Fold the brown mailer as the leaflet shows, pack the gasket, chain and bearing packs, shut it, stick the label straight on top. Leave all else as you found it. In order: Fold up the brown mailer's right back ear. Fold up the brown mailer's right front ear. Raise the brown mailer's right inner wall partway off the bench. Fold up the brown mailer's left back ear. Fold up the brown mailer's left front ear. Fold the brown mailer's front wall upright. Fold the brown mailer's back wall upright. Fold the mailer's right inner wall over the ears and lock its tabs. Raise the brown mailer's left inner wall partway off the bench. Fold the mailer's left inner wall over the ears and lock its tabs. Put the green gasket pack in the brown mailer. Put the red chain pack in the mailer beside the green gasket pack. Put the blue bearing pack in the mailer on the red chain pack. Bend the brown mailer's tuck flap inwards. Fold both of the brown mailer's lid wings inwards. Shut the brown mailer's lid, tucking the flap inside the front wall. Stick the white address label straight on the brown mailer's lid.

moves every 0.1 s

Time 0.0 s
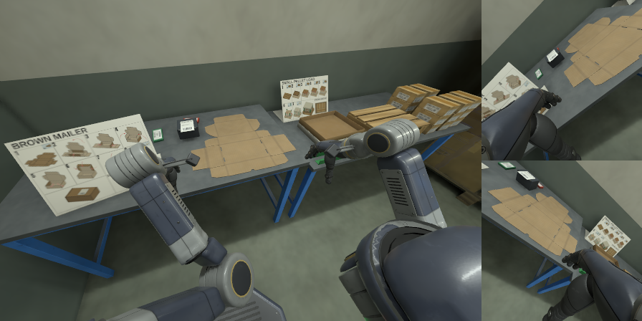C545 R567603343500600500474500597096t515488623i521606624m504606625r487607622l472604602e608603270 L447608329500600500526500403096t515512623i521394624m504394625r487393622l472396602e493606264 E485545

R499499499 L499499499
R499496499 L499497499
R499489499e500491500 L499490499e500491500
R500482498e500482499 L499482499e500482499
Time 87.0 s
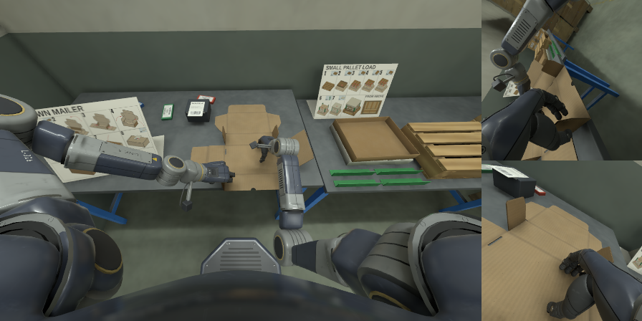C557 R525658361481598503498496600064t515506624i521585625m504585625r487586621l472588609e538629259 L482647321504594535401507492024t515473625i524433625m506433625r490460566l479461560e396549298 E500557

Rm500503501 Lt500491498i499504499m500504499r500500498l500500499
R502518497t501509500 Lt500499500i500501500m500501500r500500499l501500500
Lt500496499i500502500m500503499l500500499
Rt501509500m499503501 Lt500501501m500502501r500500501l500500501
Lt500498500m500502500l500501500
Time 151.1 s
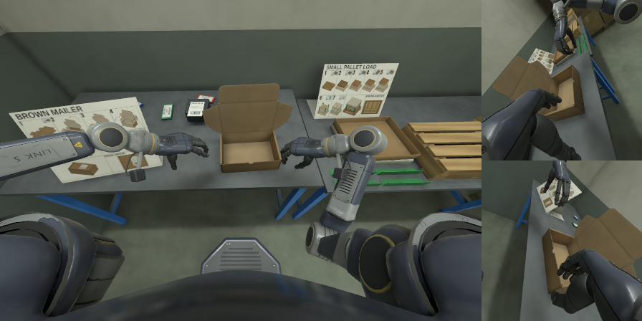C558 R548625323489599506413487548031t515524624i521570626m504570625r487570621l472572609e562630261 L456616321508599513410513457096t515512623i521396625m504394625r487393621l472395602e377540259 E500557

R513502462499508498500 L483489468494489499500e494497455
R510502473499506499500e496504478 L489492477496492499500e498499468
R508502479498504499500e501502481 L491494483496494500500e500498475
R508502480498504499500e502501481 L491495484496494500500e501499475
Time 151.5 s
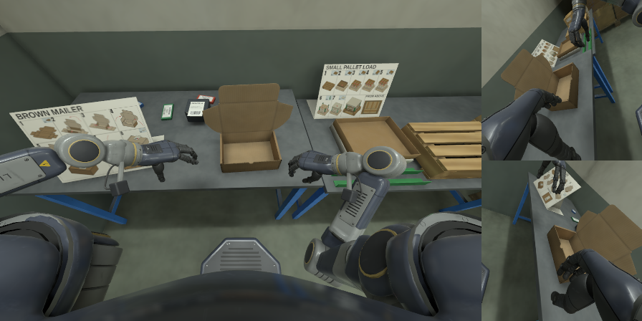C558 R552626311491599506417489555031t515524624i521570626m504570626r487570621l472572609e559632249 L450613311508599507417511446096t515512623i521396625m504394625r487393621l472395602e375539242 E500557

R506501483499503500500e500501483 L492495485497495500500e501501477
R503500490e500501492 Le501501488
R501500496500500500500
hold
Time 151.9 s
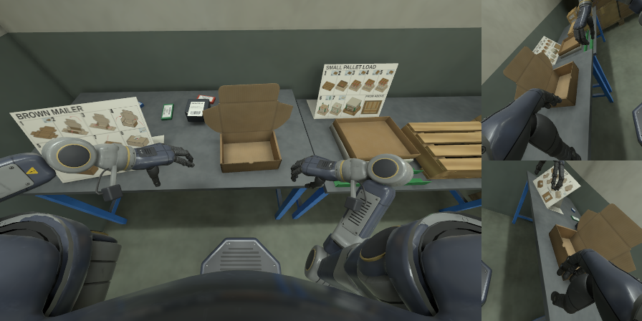C558 R553626308491599506419489557031t515524624i521570626m504570626r487570621l472572609e559632245 L449612309508600506419510443096t515512623i521396625m504394625r487393621l472395602e376539237 E500557

hold
hold
L500499498
R501499499 L500498498
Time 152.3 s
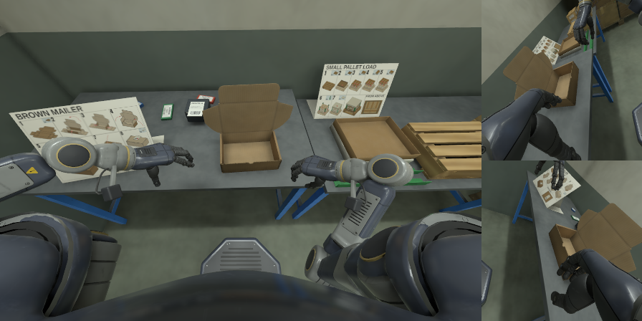C558 R553626308491599506419489557031t515524624i521570626m504570626r487570621l472572609e559632245 L449612309508600506419510443096t515512623i521396625m504394625r487393621l472395602e376539236 E500557

R501499499
hold
hold
hold
Le498505498
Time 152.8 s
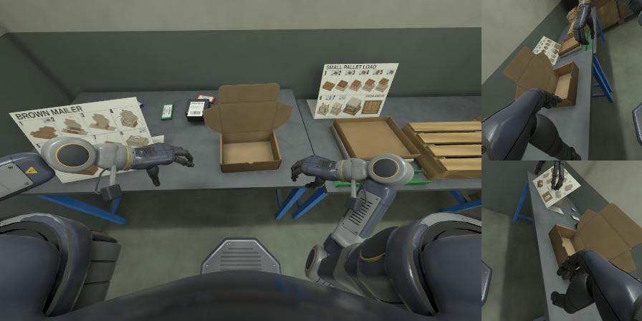C558 R553626308491599506419489557031t515524624i521570626m504570626r487570621l472572609e559632245 L449612309508600505418510443096t515512623i521396625m504394625r487393621l472395602e376539236 E500557

Le497514497
Le496520496
hold
hold
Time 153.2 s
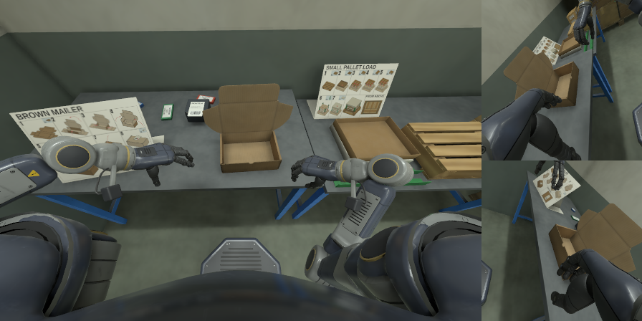C558 R553626308491599506419489557031t515524624i521570626m504570625r487570621l472572609e559632245 L449612309508600506418510443096t515512623i521396625m504394625r487393621l472395602e375545235 E500557

hold
hold
B502503502
B506510505
B510520509
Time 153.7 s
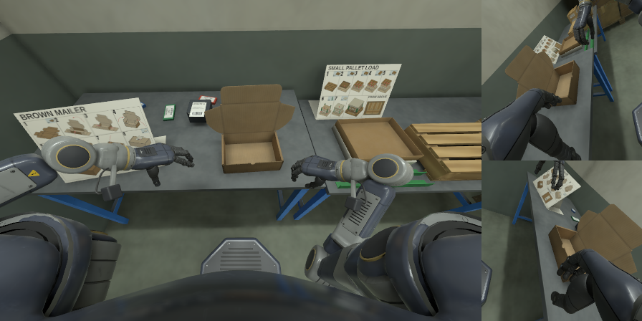C557 R553627308491599506419489557031t515524624i521570626m504570625r487570621l472572609e559632245 L448611309507600506418509443096t515512623i521396625m504394625r487393621l472395602e374545235 E500557

B514529513
L495501500500500499500 B519536517
B522542520
B525548523
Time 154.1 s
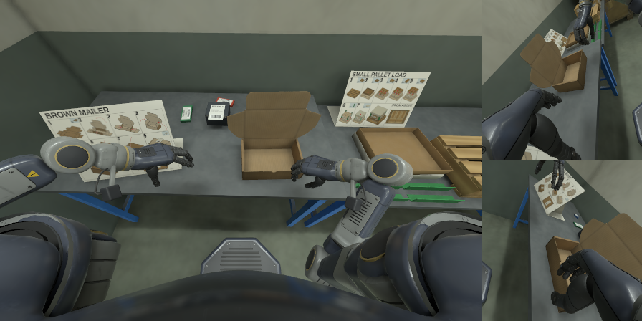C558 R553627308491599506419489557031t515524624i521570626m504570625r487570621l472572609e561632243 L448612308508600506419510443096t515512623i521396625m504394625r487393621l472395602e377545234 E500557

B527553525
B529557527
L499500499 B530559528
L499500499 B530560528
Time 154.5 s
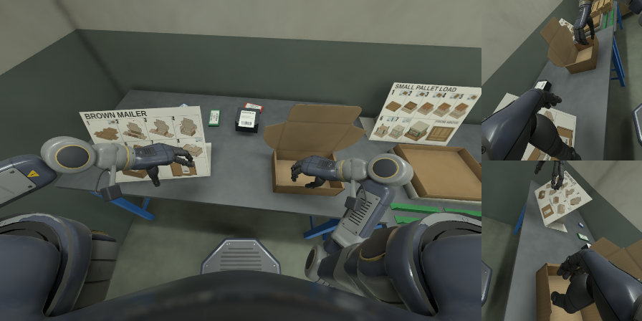C558 R553627308491599506419489557031t515524624i521570626m504570625r487570621l472572609e562632242 L449612308508600506419510443096t515512623i521396625m504394625r487393621l472395602e378545234 E500557

B530560528
B529558527
B528554526
B525550524
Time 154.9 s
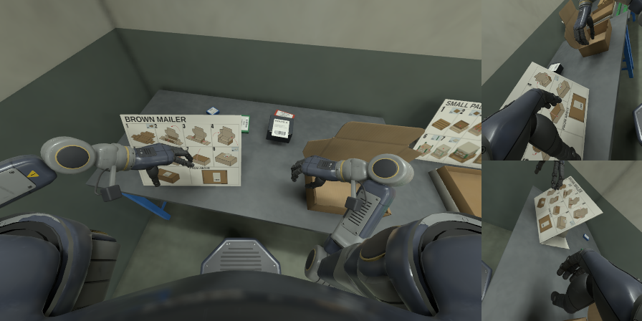C558 R554626308491599506419490557031t515524624i521570626m504570625r487570621l472572609e563632242 L449612308508599506419510443096t515512623i521396625m504394625r487393621l472395602e378545234 E500557

B523545521
B520538518
B516531515
B511523511
